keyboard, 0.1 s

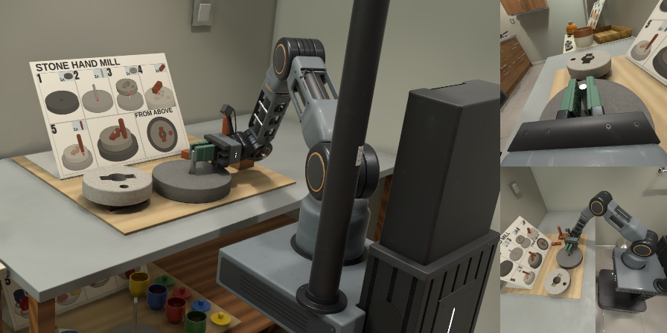R -80 522 1466, -80 -1 -60, -60 -1 80, 13. Base. Camera 625, 4 35 94, 99 -10 0

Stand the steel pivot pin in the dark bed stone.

> z11
